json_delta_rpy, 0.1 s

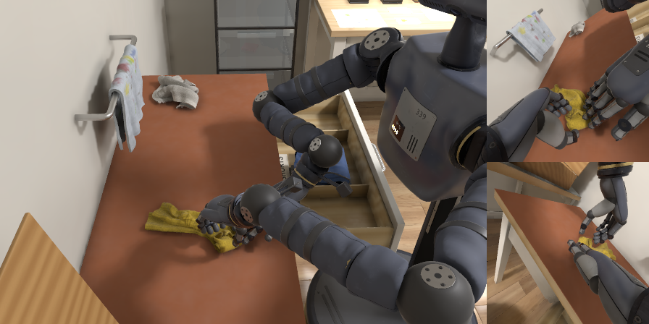R 404 8 740, 8 2 -100, 97 23 8, 30, tips 55 104 74, 27 144 97, 4 153 103, -18 145 97, -40 123 85. L 529 35 802, 3 -7 -100, -41 91 -8, 39, tips 15 -20 124, 21 -74 126, 4 -74 126, -12 -74 122, -28 -75 109. Base. Camera 671 697 1550, -20 -75 -63, -97 25 0

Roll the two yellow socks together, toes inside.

{"right": {"grip": 0.29}, "left": {"position": {"x": -0.4, "y": 1.4, "z": -6.7}, "grip": 0.34, "thumb": {"thumb_x": 0.0, "thumb_y": 6.6, "thumb_z": 1.0}, "index": {"index_x": 0.0, "index_y": -3.9, "index_z": 1.0}, "middle": {"middle_x": 0.0, "middle_y": -0.5, "middle_z": 1.0}}}
